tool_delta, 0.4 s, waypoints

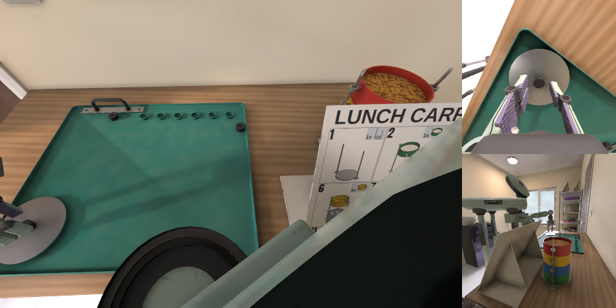R -415 379 111, 0 100 0, -59 0 81, 40. Base. Head -33 55. Camera 437, 0 82 57, 100 0 0

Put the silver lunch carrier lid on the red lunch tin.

R499502524 B500500500
